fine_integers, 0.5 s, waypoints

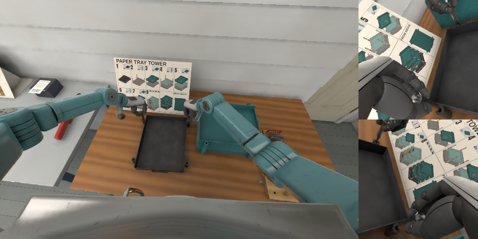R 538 -39 104, 0 0 -100, 79 62 0, 7, tips 15 35 125, 24 56 125, 6 58 126. L 549 217 105, 0 0 -100, -71 70 0, 8, tips 16 -34 124, 24 -57 125, 7 -58 125. Base. Camera 103 2 718, 56 2 -83, 3 -100 0
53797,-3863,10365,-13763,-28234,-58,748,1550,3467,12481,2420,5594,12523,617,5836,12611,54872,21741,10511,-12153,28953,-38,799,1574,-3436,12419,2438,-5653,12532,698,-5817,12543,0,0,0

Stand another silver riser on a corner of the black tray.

53898,-3838,10147,-13772,-28242,-66,0,1543,3880,12414,2394,5510,12493,610,5538,12501,54979,21786,10411,-12145,28934,-48,0,1561,-3801,12319,2402,-5537,12507,677,-5517,12429,-12,-11,0
